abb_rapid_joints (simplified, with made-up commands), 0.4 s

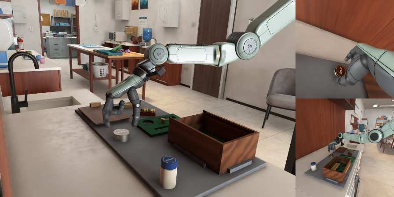R joints -6 44 46 9 -52 1, 847 142 71, 0 17 -99, 100 10 2, 46, tips 20 11 149, 19 100 150, 8 52 90, -13 49 79. Torso joints 824. Base. Camera 886 868 371, -16 -95 -28, -99 16 4
MoveAbsJ [-6.3,44.1,45.8,9.4,-51.7,0.7], v10, fine, tool0;
g_MoveTo 45.9;
Set_thumb [19.7,11.3,148.8];
Set_index [19.4,100.5,149.7];
Set_middle [7.6,52.1,89.9];
Set_ring [-12.9,48.8,79.5];
Set_torso [823.5];
Set_base [0.0,0.0,0.0];

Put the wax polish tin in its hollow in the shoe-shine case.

MoveAbsJ [-6.4,44.8,41.0,9.9,-47.6,-0.1], v60, fine, tool0;
g_MoveTo 46.0;
Set_thumb [19.2,11.1,148.8];
Set_index [20.0,99.8,150.0];
Set_middle [8.0,52.1,89.8];
Set_base [-0.1,0.0,0.0];
